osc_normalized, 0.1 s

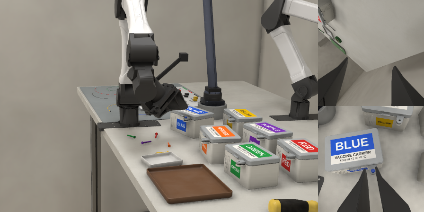R 225 -169 950, -21 63 -75, 92 39 6, 16. L 292 344 989, 73 -25 -63, -15 85 -51, 75. Camera 1541 -546 1283, -95 22 -24, 22 98 2

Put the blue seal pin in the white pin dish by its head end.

[-0.005, 0.012, -0.036, -0.005, 0.041, -0.005, 0.57, 0.000, 0.000, 0.000, 0.000, 0.000, 0.000, -1.00]
